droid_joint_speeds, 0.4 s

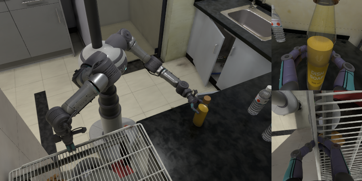R joints 133 8 -91 105 -127 74 111, 152 -464 1010, 6 -5 -100, 76 -65 8, 0, tips 0 -7 96, 8 5 97, -8 5 97. L joints 48 11 138 49 -44 -14 -10, 557 46 862, 82 -58 -5, -58 -82 1, 43, tips 0 31 96, 8 -24 97, -8 -24 97. Torso joints 278. Camera 514 -677 1716, -29 61 -74, 90 43 1

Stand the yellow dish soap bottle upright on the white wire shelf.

[0.00, 0.00, 0.00, 0.00, 0.00, 0.00, 0.00, 1.00, 0.000, 0.000, 0.000, 0.000, 0.000, 0.000, 0.000, 0.000, 0.000, 0.00, 0.03, -0.05, 0.06, 0.00, 0.04, 0.05, 0.71, 0.000, -0.038, -0.013, 0.000, 0.033, -0.011, 0.000, 0.035, -0.011, 0.000]
